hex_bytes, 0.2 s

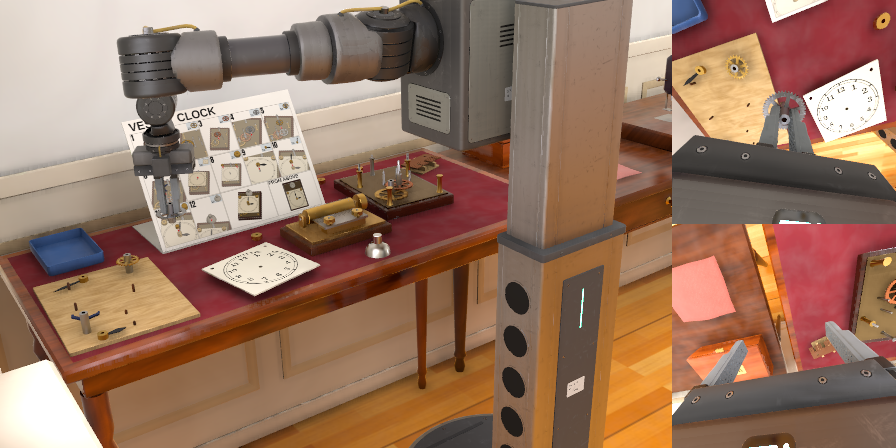R 382 510 1990, 0 100 0, -84 0 -54, 110. L -356 581 1488, -1 100 0, 100 1 4, 14. Base. Camera 738, -2 39 92, 100 5 0

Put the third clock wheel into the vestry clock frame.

80080080080080080000095F9E47C5800800800FFF800800800
